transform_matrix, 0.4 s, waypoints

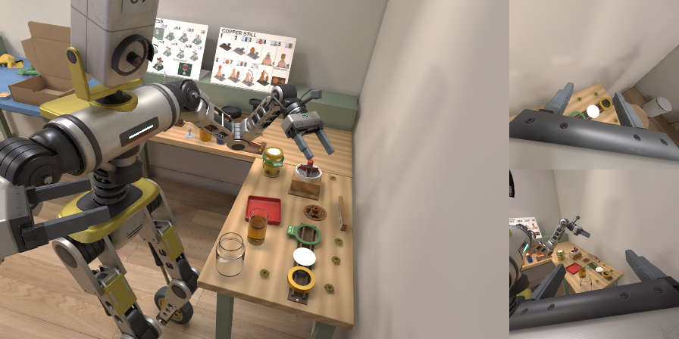R 258 -247 415, 44 89 -7, 88 -42 23, 110. L 471 281 308, 77 -44 -46, -46 -89 9, 73. Base. Camera 616 -461 735, -34 75 -57, 88 46 9
right matrix: -0.176 0.878 0.445 0.258 0.164 -0.419 0.893 -0.247 0.971 0.230 -0.070 0.415; gripper: 0.110
left matrix: 0.444 -0.456 0.771 0.471 -0.141 -0.885 -0.443 0.281 0.885 0.088 -0.458 0.308; gripper: 0.073
base: 0.000 0.000 0.000

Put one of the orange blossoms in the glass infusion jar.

left matrix: 0.655 -0.275 0.704 0.529 -0.112 -0.956 -0.270 0.289 0.747 0.098 -0.657 0.235; gripper: 0.050
